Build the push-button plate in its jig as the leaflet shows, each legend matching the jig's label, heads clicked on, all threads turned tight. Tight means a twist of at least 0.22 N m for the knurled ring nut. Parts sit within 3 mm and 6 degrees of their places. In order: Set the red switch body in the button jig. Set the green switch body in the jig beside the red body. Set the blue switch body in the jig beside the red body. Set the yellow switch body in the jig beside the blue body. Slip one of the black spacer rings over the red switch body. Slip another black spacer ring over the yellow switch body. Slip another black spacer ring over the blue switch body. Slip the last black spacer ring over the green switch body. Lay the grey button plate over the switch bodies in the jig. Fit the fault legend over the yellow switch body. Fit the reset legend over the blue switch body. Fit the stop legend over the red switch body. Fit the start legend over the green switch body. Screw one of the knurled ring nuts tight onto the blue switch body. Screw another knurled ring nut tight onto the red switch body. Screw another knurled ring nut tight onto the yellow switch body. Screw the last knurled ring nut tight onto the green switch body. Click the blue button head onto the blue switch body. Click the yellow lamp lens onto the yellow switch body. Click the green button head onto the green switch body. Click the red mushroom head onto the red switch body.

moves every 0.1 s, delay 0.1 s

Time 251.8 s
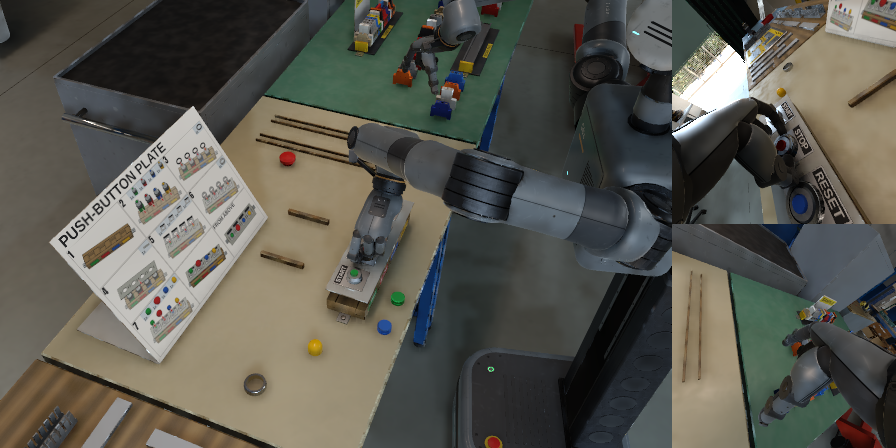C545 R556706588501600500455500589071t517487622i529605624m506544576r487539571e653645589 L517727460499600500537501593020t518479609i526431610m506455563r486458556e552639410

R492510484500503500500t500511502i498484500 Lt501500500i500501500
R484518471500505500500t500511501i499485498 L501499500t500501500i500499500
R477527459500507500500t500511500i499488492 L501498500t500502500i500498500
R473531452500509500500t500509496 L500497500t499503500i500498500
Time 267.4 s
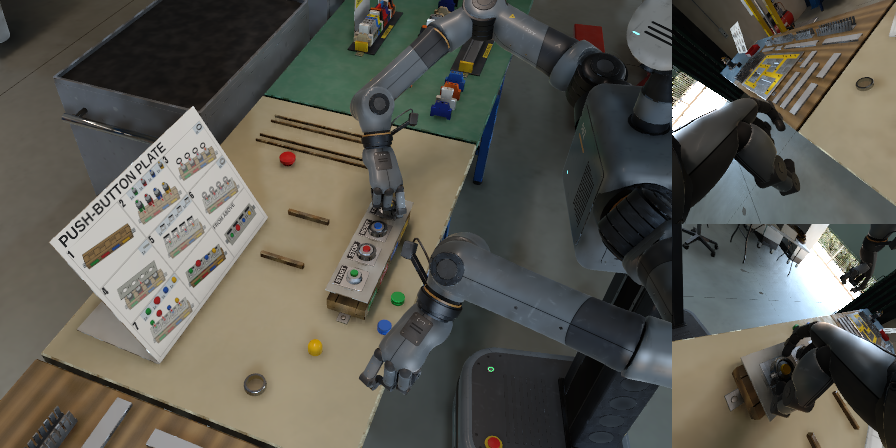C545 R530727493500600498529498404026t516517608i526575609m506545564r486543557e583656573 L524706376499600499569501572029t517485608i527423609m506456575r487460567e616654345

R502500498501443501500m500498507r500499505
R502500499501442501500m500500506r500499505
R502500500502443500500t501500500m500500504r500499505
R502500500502443501500r500499504e482493456
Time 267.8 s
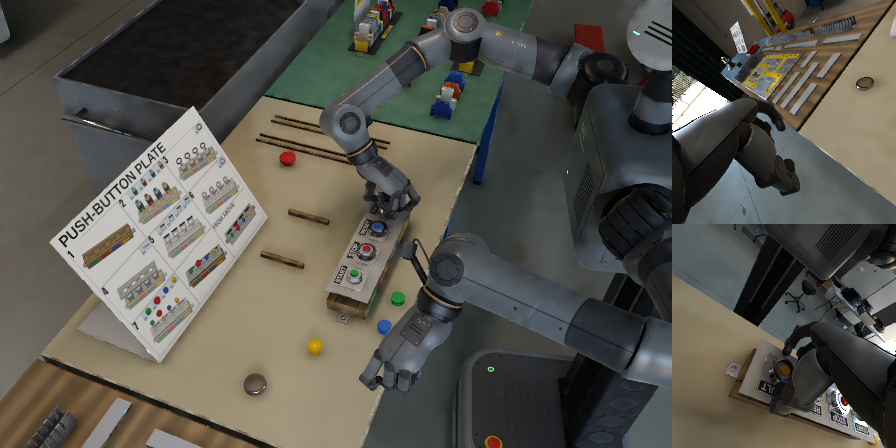C545 R531727492500600498586498449026t517518608i527576609m506543571r487542562e571660556 L524706376500600499569501572029t517485608i527423609m506456575r487460567e616654345

R502500500502442501500
R502500501502443501500
R502500501502443501500e497480473
R501500502502442502500e501471477
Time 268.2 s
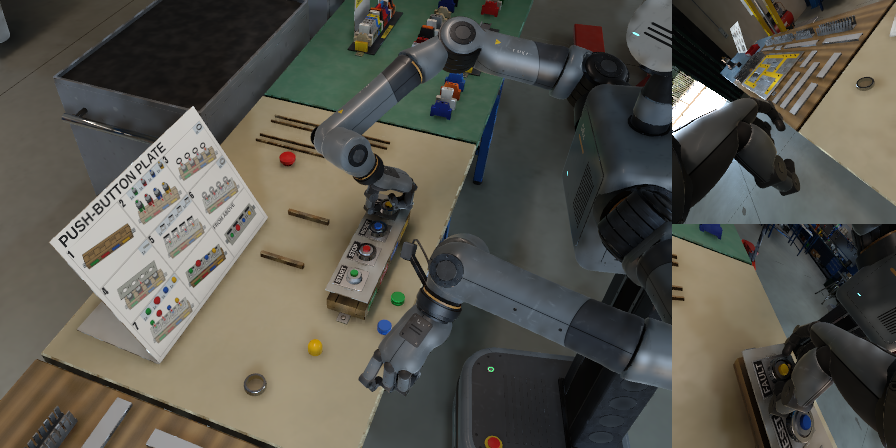C545 R532727492502600499591499540026t517517608i527576609m506543573r487541566e565657541 L524706376500600499569501572029t517485608i527423609m506456575r487460567e616654345

R501499503502442502500
R501499503502443501500
R500499502501443501500e509474502
R499499502500443501500m500500501
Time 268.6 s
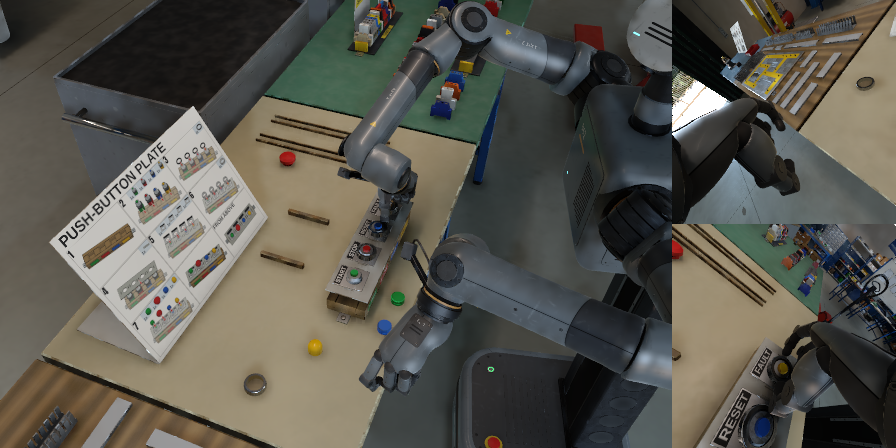C545 R532727493500600501530499595026t517517608i527576609m506543573r487541566e566646535 L524706376500600499569501572029t517485608i527423609m506456575r487460567e616654345

R499499502501443501500
R499500502501444500500r500500501
R499500502501443500500
R499499502501444501500
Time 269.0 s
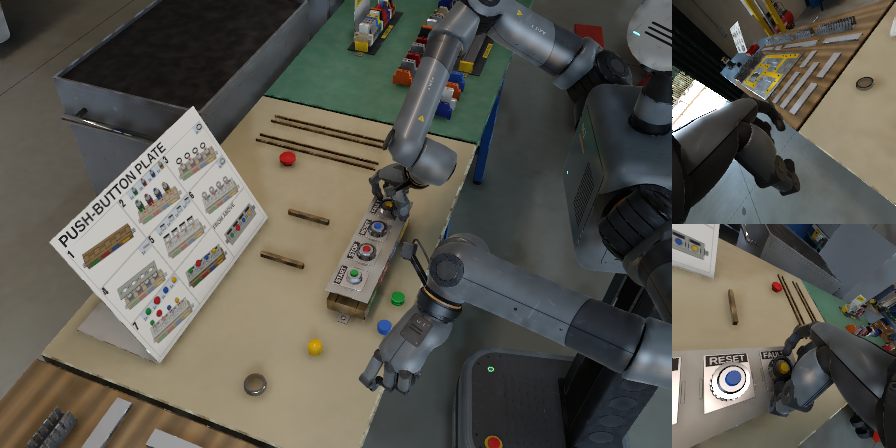C545 R531727494499600500447499585026t517517608i527576609m506543574r487541566e572636542 L524706376500600499569501572029t517485608i527423609m506456575r487460567e616654345

R498499501500444501500
R498500501500444500500
R498500501501446500500
R498501501501456501500
